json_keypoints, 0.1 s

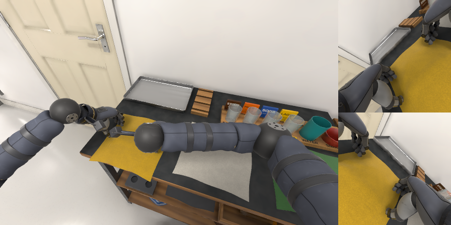R 443 91 30, 3 -1 -100, 100 -4 3, 50, tips 15 14 125, 21 79 125, 4 79 125, -13 80 122, -28 82 110. L 486 278 28, 2 -2 -100, -92 38 -3, 50, tips 15 -14 125, 21 -79 126, 4 -79 125, -12 -79 122, -27 -82 109. Base. Head 7 46. Camera 130 10 522, 69 8 -72, 12 -99 0
{"right": {"points": [439.0, 92.3, 149.5, 407.5, 92.3, 28.5, 477.6, 89.5, 30.6], "thumb": [15.1, 14.1, 124.6], "index": [20.8, 79.3, 125.5], "middle": [4.0, 79.3, 125.5], "ring": [-12.7, 79.9, 121.9], "little": [-27.6, 82.1, 109.6]}, "left": {"points": [483.7, 280.1, 148.3, 453.8, 291.5, 27.5, 518.6, 264.5, 29.3], "thumb": [14.9, -13.8, 124.6], "index": [20.9, -79.2, 125.6], "middle": [3.8, -79.1, 125.4], "ring": [-12.4, -79.5, 121.7], "little": [-27.2, -82.1, 109.4]}, "base": [0.0, 0.0, 0.000], "head": [0.121, 0.799]}

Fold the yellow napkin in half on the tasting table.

{"right": {"points": [442.1, 90.8, 140.5, 410.0, 91.0, 19.6, 480.2, 87.8, 21.4], "thumb": [14.9, 13.7, 124.7], "index": [20.7, 79.4, 125.5], "middle": [4.1, 79.4, 125.5], "ring": [-12.7, 80.1, 121.9], "little": [-27.6, 82.3, 109.6]}, "left": {"points": [486.1, 279.5, 139.5, 456.5, 291.0, 18.5, 521.4, 264.0, 20.5], "thumb": [15.3, -13.4, 124.8], "index": [20.9, -79.3, 125.6], "ring": [-12.4, -79.1, 121.7], "little": [-27.1, -81.7, 109.4]}}
